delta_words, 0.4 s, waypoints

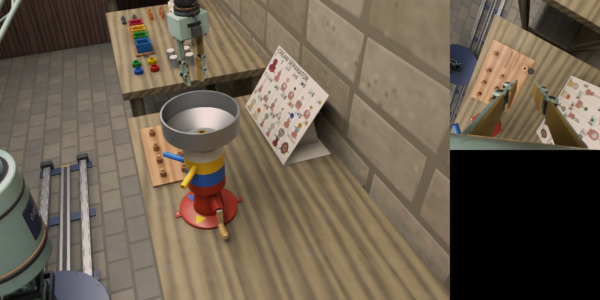R -148 733 1360, 1 100 -3, 81 1 58, 45. Camera 974, -3 62 78, 100 4 0

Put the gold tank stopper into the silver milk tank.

R left 4 down 70 away 36 tipaway 2 cw 1 tipleft 1
